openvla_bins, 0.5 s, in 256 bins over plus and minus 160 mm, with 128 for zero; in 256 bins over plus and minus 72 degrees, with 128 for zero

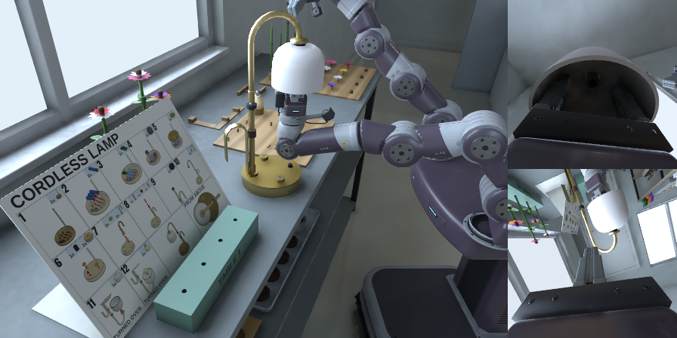R 103 -415 1053, -32 76 -56, 90 7 -42, 0. L 98 -251 925, 2 -84 -54, -3 -54 84, 74. Base. Camera 1421, 0 -84 -55

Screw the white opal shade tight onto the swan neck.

128 128 128 128 128 128 13 128 126 126 128 111 118 216 128 128 128
